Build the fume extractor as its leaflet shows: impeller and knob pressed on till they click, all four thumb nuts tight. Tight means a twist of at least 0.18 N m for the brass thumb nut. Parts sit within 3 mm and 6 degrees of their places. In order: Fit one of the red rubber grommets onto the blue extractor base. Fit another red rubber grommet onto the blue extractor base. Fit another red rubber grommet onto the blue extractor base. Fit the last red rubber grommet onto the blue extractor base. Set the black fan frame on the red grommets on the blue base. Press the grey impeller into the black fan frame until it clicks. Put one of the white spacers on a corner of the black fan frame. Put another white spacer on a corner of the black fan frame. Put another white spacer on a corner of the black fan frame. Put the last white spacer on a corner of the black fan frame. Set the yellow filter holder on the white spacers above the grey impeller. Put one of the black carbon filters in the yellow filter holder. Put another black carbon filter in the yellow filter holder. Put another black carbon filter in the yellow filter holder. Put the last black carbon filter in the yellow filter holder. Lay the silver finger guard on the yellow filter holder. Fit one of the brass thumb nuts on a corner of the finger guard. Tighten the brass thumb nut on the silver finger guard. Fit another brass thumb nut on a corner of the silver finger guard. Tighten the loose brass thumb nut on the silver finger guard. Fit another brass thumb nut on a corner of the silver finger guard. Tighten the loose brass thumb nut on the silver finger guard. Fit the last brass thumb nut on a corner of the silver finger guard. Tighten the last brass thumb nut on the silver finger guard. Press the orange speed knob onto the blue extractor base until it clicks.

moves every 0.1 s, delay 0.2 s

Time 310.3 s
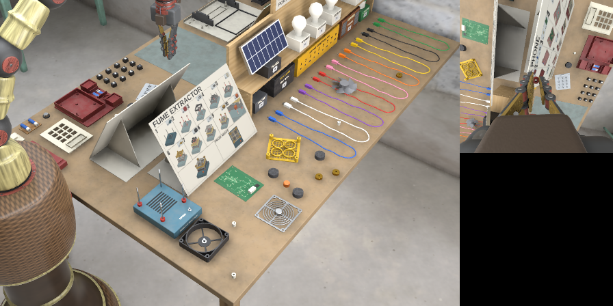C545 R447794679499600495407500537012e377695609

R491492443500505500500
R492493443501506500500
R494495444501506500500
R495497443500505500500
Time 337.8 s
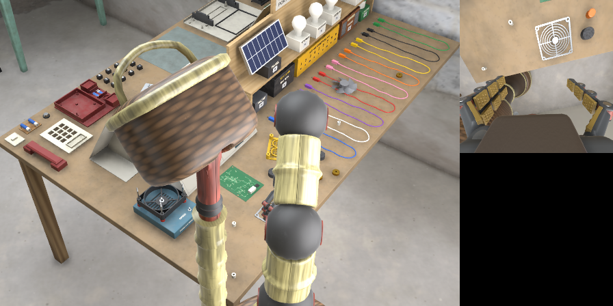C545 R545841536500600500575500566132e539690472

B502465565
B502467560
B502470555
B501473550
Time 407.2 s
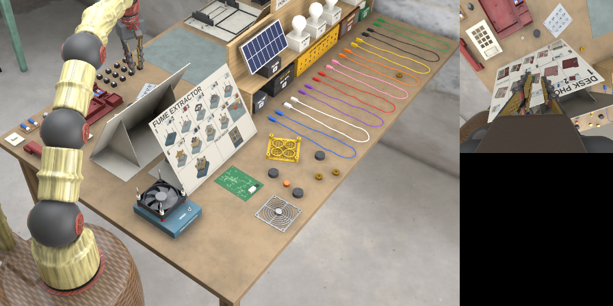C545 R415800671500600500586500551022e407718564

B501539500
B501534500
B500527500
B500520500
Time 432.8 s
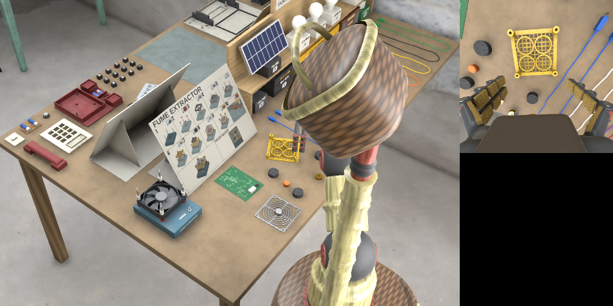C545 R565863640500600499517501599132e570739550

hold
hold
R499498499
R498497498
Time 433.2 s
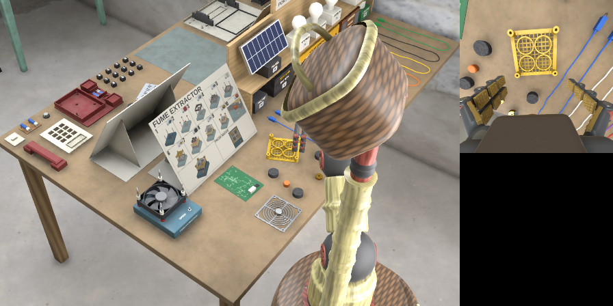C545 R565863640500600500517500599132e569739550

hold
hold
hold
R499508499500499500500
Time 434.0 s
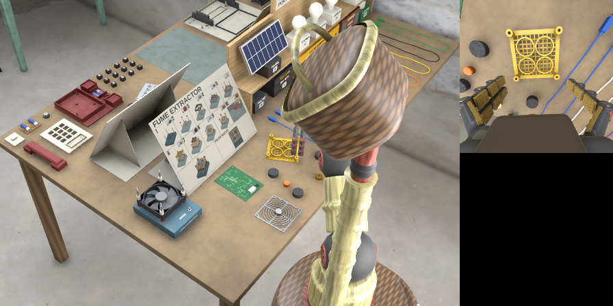C545 R564868640500600500515500599132e569742551

R500511498
R500503498
hold
hold
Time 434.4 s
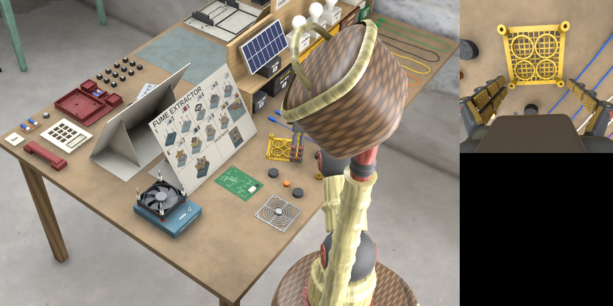C545 R564876641500600500515500599132e569748553

hold
R500498499500500500473
hold
hold
hold
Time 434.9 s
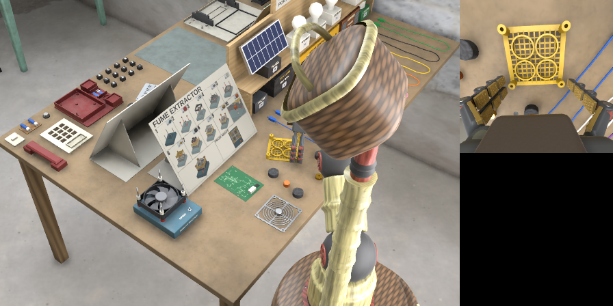C545 R564877640500600500515500599132e569748553

hold
hold
hold
hold
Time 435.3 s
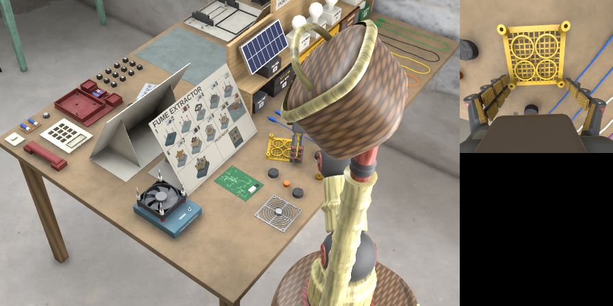C545 R564876640500600500515500599118e569748553

hold
hold
hold
R499488497
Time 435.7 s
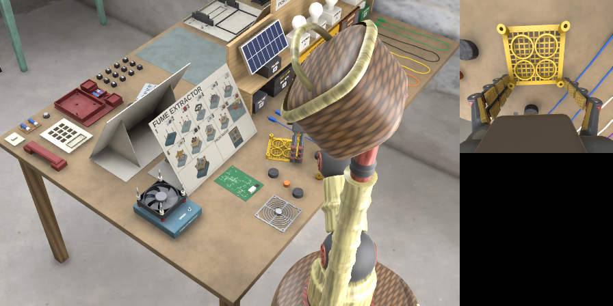C545 R564876640500600500515500599117e569748553

R497478496
R488467490500502500500
R478464482500503500500
R468465476500504500500
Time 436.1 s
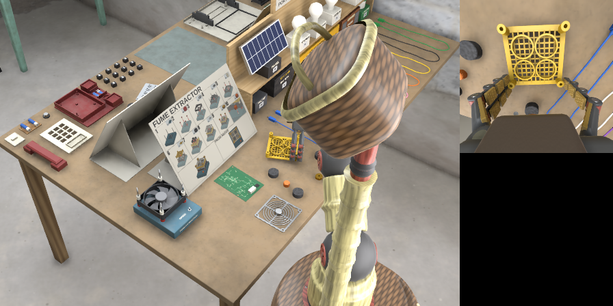C545 R563872640500600500515500599116e568745551

R461471472499505500500
R458475470499505500500
R458476470499505501500
R458476469499505501500
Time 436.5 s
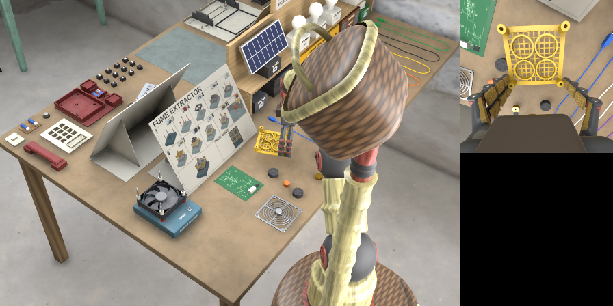C545 R550859631500600501521499598116e562730544

R458475470499506501500
R458474470499506500500
R458475469499505500500
R458475469499505501500
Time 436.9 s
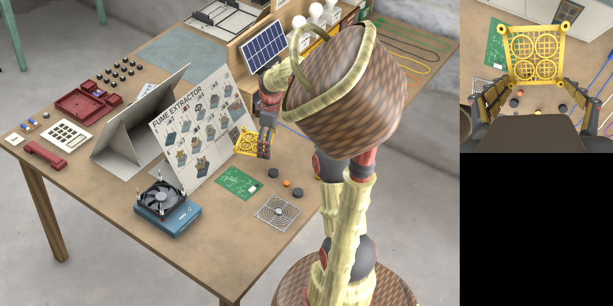C545 R534851619500600501528499596116e553718534

R459475470500505501500
R459475470500505501500
R458475470499505500500
R458475470499505500500
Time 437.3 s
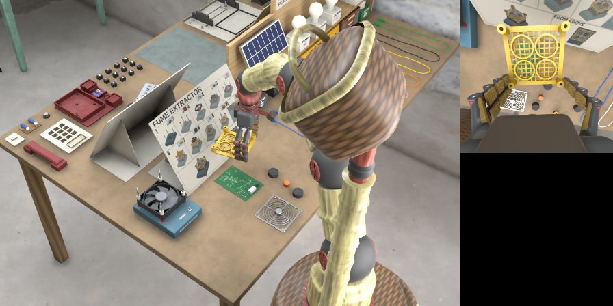C545 R514839605500600501537499593116e545709524

R458475470499505501500
R458476469499505501500
R458475470500506501500
R458475470500506500500
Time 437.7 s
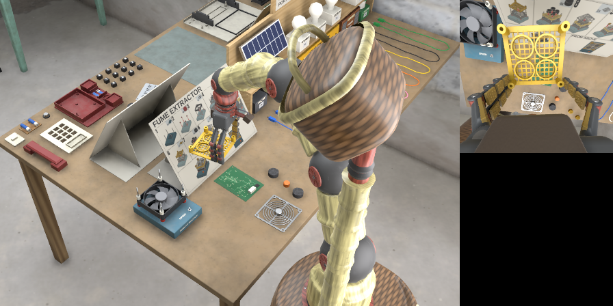C545 R496830592500600500544499590116e538702514

R458475470499505500500
R457479469499505501500
R457484469500505501500
R456493468500505501500
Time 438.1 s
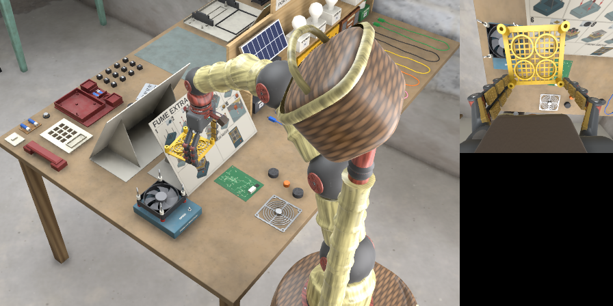C545 R478820579501600500551499586116e532697505

R457502469499505501500
R466516475499505501500
R477527483500503501500
R489537491500501501500
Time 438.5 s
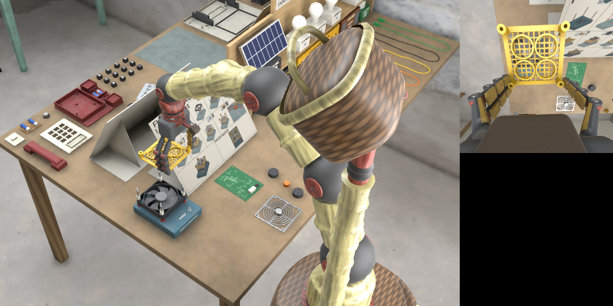C545 R459817565500600500558499581116e524697499

R498540497
R502533500
R503522501
R502509501
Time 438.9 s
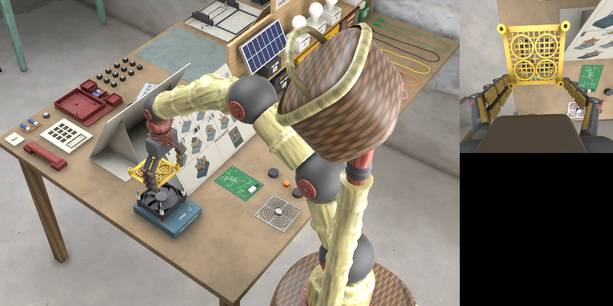C545 R452832560501600500561500580116e517704501

hold
hold
hold
hold
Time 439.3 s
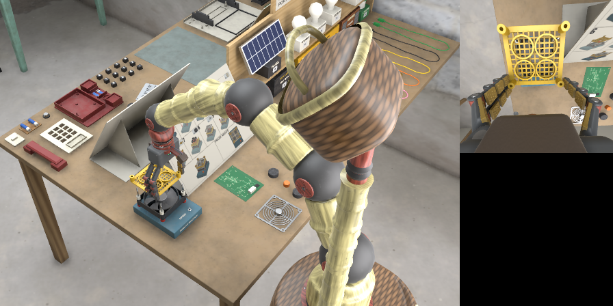C545 R452838561500600500560500580116e515707503

hold
hold
R502498499
R503498500
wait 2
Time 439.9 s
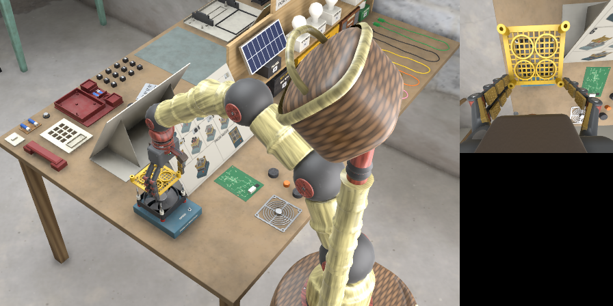C545 R452838561500600500560500580116e515707503

hold
R504504498
R506510497
R507513497
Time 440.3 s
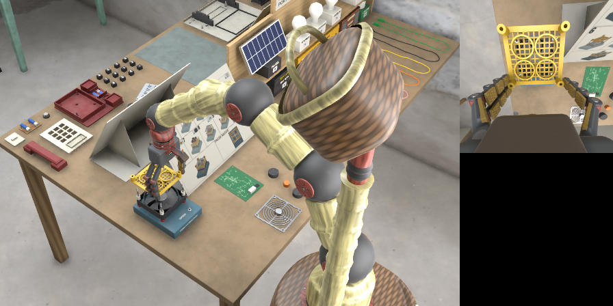C545 R452838561500600500560500580116e516707503

R506511498
R504509499
R502506500
R501505500
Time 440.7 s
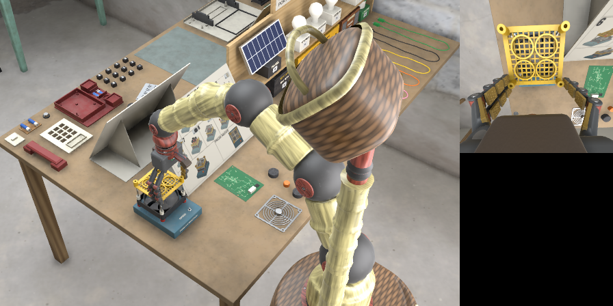C545 R454844560500600500560500580116e515708504

R501504499
R501502499
hold
hold
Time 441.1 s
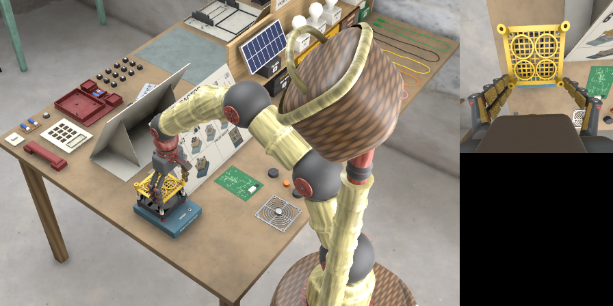C545 R455847560500600500560500580116e514710504

R501505500
R501511500
R501515500
R501513500
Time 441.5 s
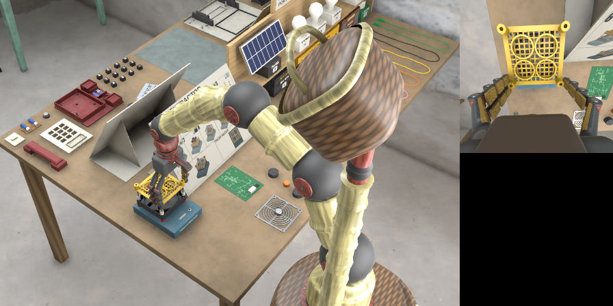C545 R455848560500600500560500580116e514711505

R501509499
R501505500
hold
hold
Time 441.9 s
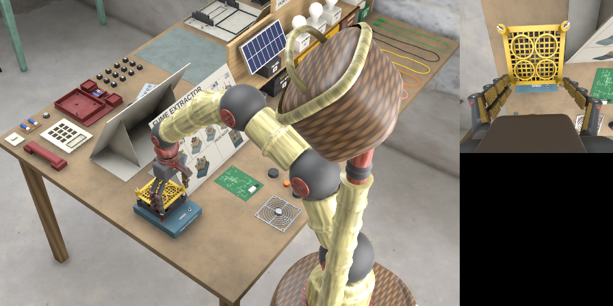C545 R454854560500600500561500580116e512714507

hold
R501499499500500500514
hold
hold
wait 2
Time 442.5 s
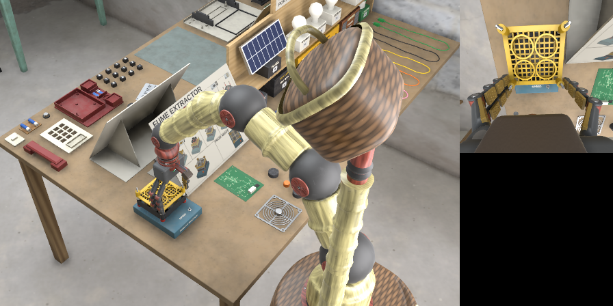C545 R454855560500600500561500580116e512715507

hold
hold
hold
hold
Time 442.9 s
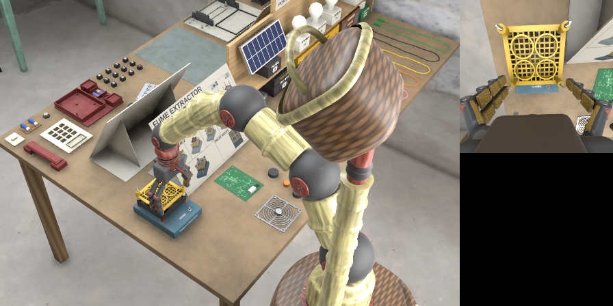C545 R454855560500600500560500580131e512715507

hold
R501489500
R501478500
R502464500
R505458501500500500460
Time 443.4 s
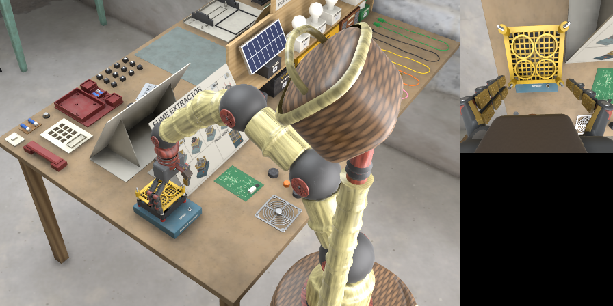C545 R454853560500600500560500580131e512714506

R514463507500500500460
R525474513499500500460
R535487521
R544497525500500499460
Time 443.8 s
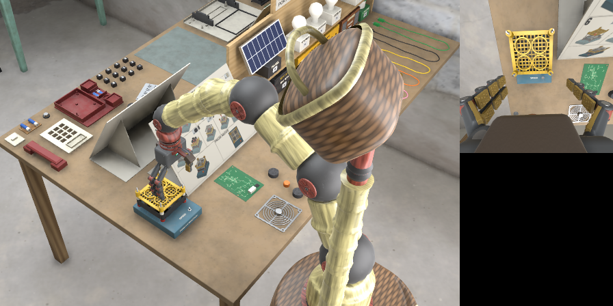C545 R458838562499600501560500580130e518705503

R548503526500500499460
R547504526500500500460
R547505526500500500460
R547506525501501499460
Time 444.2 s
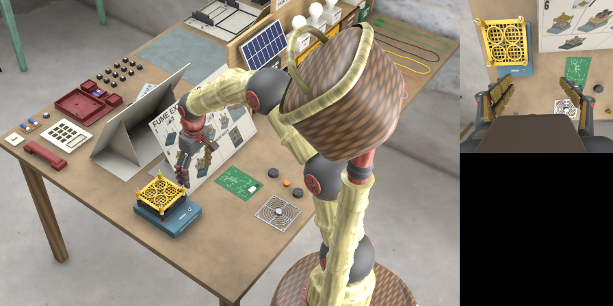C545 R477837573499600499560501580101e527703507

R546508524501501499465
R545510524
R545511525
R545511525
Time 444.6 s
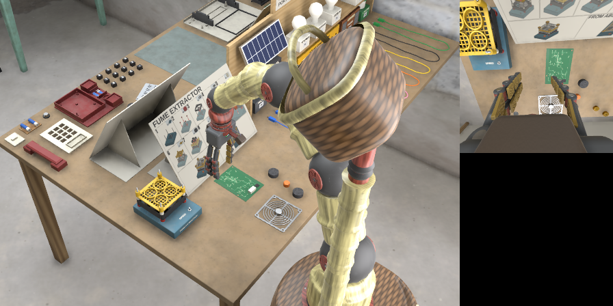C545 R497841584499600499561501579065e536703513

R545511524
R545511524
R545511524
R544511524
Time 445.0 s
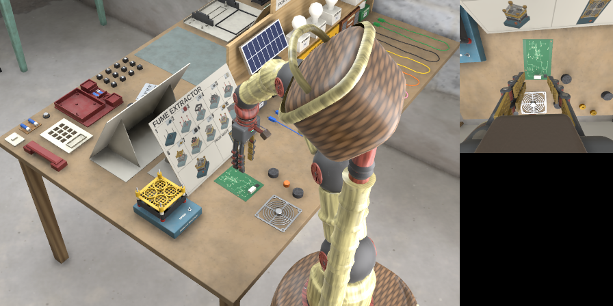C545 R516846596499600499561501579053e544707521

R542511522
R537511520
R526513513
R513514506
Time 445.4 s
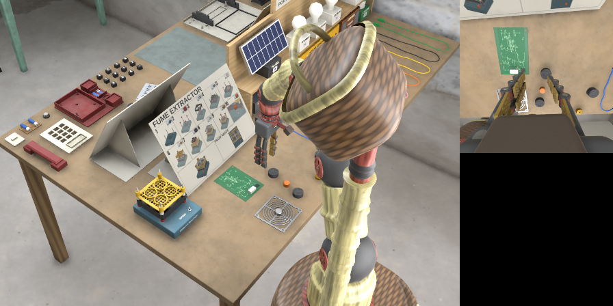C545 R533851606499600499561501579053e553713529

R504509500
hold
hold
hold
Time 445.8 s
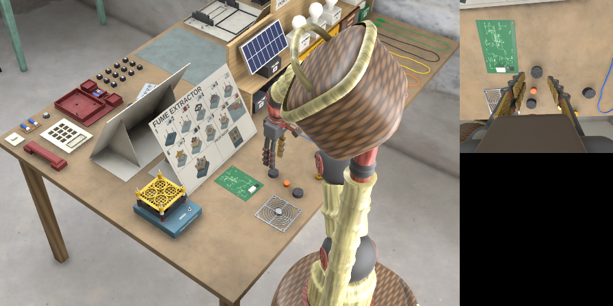C545 R540857610500600500561501579053e556717533

R500499499
hold
R499499499
R499498498
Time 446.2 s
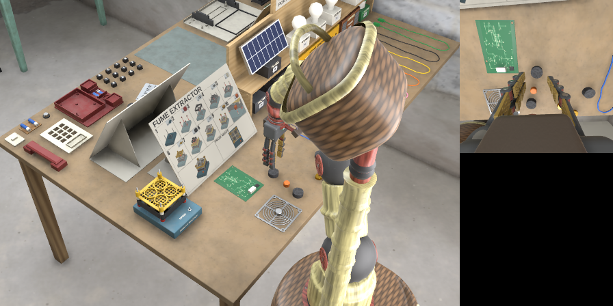C545 R540857610500600500561500579053e556717533

hold
hold
hold
R500505499
R500513500
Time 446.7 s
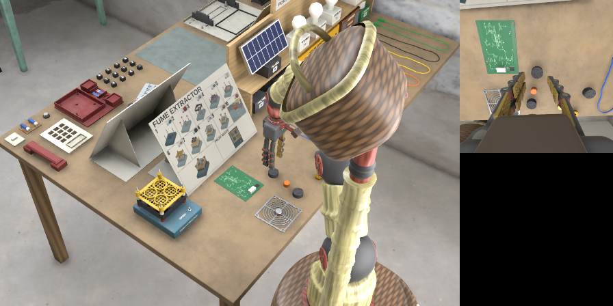C545 R540857610500600500561500579053e556717533

R501521500
R501523500
R501522498
R500517499
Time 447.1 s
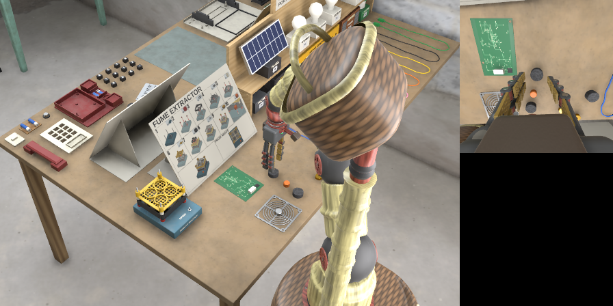C545 R540863610500600500561500579053e556721535

R500511498
R500506498
R500502498
hold
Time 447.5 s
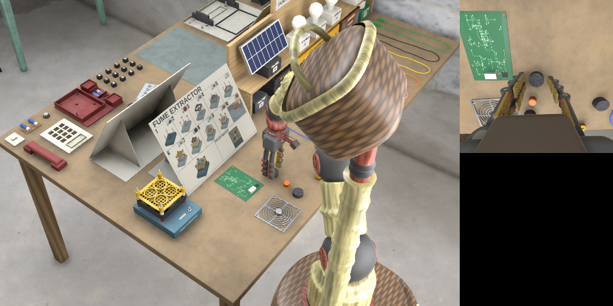C545 R540872610500600500561500579053e555727538

hold
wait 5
R501497498500499500472
hold
R500498499
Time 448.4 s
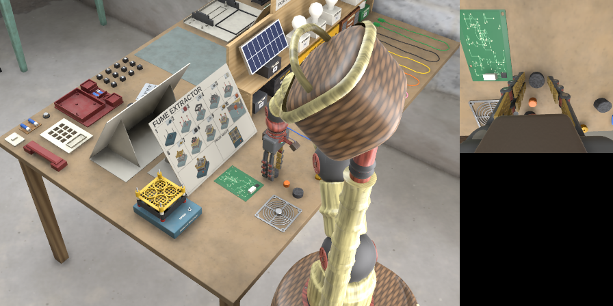C545 R540873610500600500561500579053e555727539

hold
hold
hold
hold
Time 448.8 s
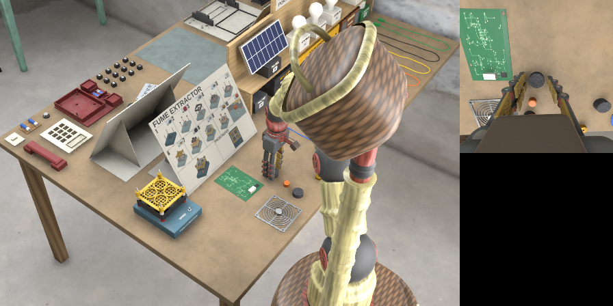C545 R540873610500600500560500580046e555727539

hold
hold
hold
hold
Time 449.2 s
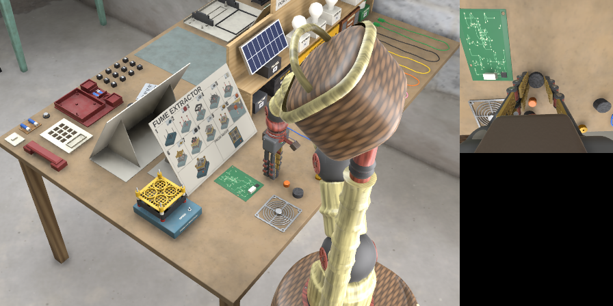C545 R540873610500600500560500580036e555727539

hold
R499489498
R495479496
R483472491
R471471485
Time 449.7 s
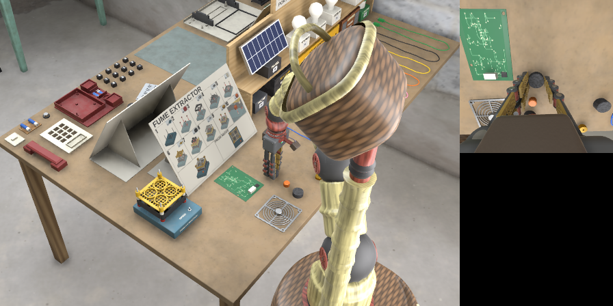C545 R540871610500600500560500580036e555726538

R461473481
R456477479
R455479478
R455478478
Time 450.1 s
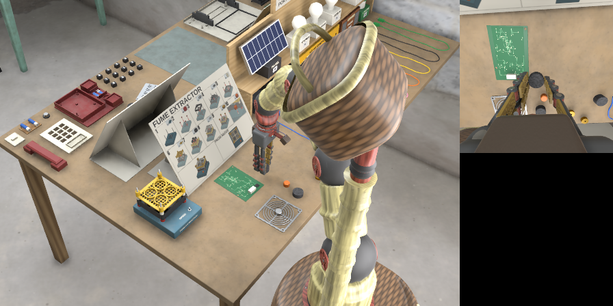C545 R528860605500600501560499580036e550718531

R455478478
R455477478
R455477478
R454477478
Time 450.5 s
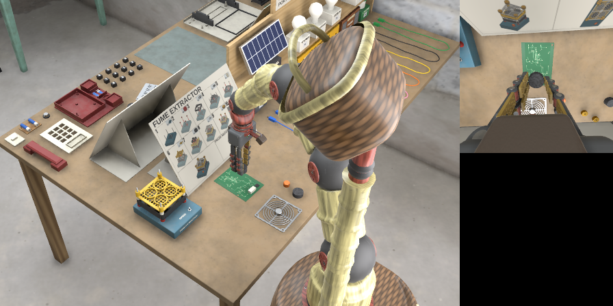C545 R509851595500600500560499580036e541711523

R455479477
R455479478
R454480478
R453482478500501500500
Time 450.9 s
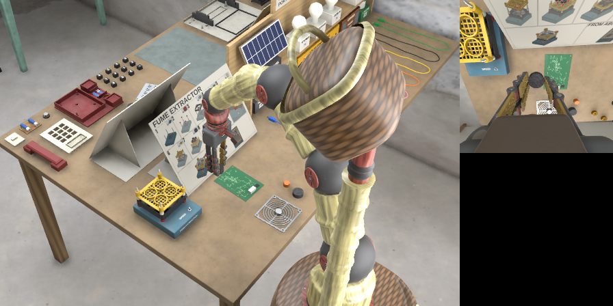C545 R491844587500600500560500580036e532707516

R452487477
R453493476
R457499479
R465504482
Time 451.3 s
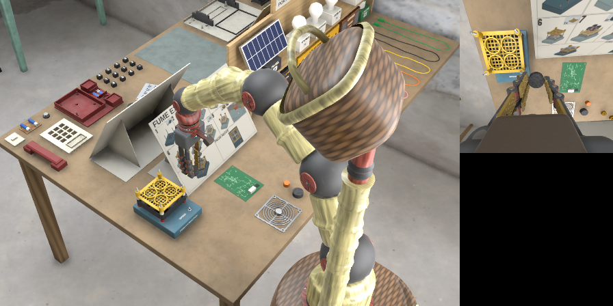C545 R468836576501600500561499579036e523706509

R478509489
R491513495
R499509499
R502502500
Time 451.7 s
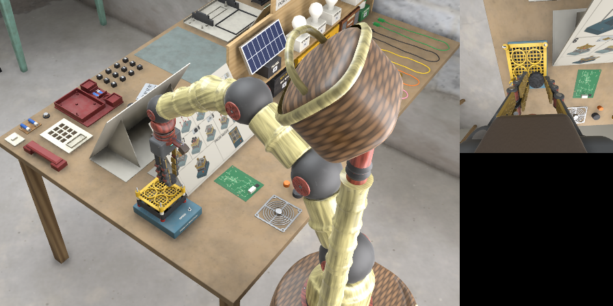C545 R452838568501600500561499579036e515710507

R502498500500500501500
hold
hold
hold
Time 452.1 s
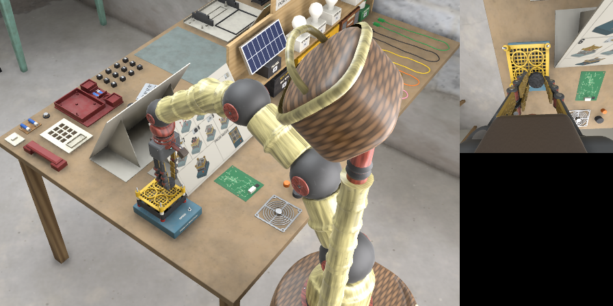C545 R452840568500600500561500579036e514711507

hold
hold
R502498500
hold
R502499500
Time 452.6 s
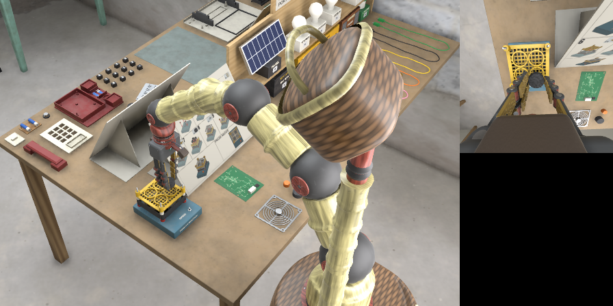C545 R452840568500600500561500579036e514711507

hold
hold
R501505501
R501512501
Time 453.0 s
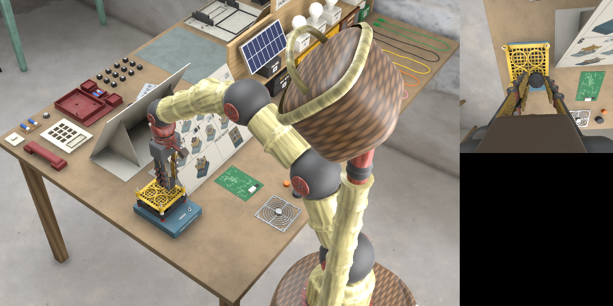C545 R452841568500600500561500579036e514711507

R501515501
R500513500
R501510499
R502507499
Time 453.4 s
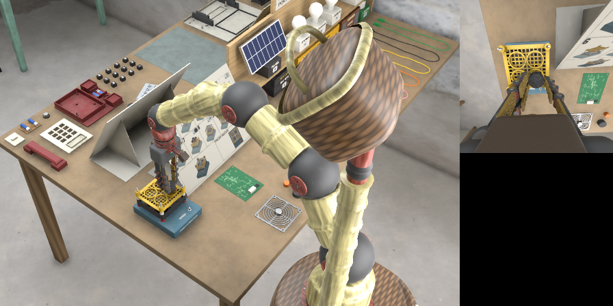C545 R452846569500600500561500579036e513714509

R501504500
R501504499
R501502499
hold
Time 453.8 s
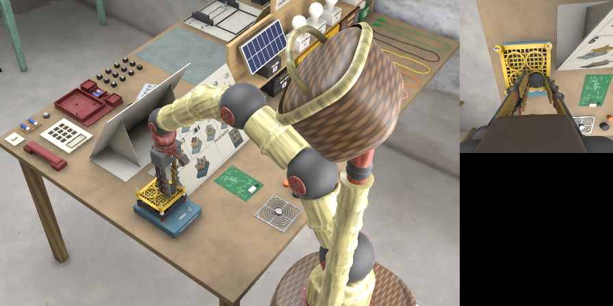C545 R452850569500600500561500579036e512716510

hold
R501498500500500500510
R501498500500500500509
hold
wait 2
